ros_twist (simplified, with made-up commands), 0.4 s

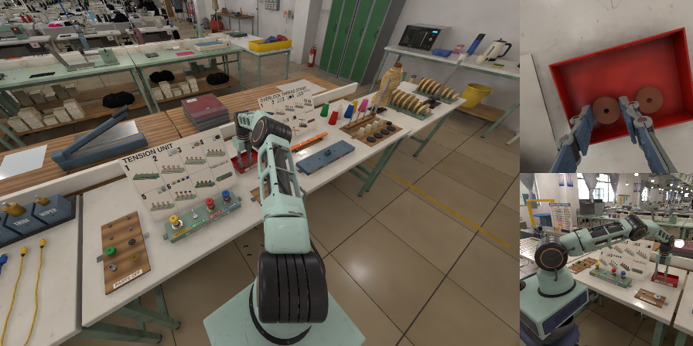R 666 -269 30, 4 0 -100, 8 -100 0, 41. Base. Camera -13 89 726, 58 -39 -71, -56 -83 0

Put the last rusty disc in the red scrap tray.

twist: {linear: {x: -0.001, y: 0.000, z: -0.006}, angular: {x: 0.00, y: 0.00, z: 0.00}}
gripper: {position: 0.038}
cmd_vel: {linear: {x: 0.000, y: 0.000}, angular: {z: 0.000}}
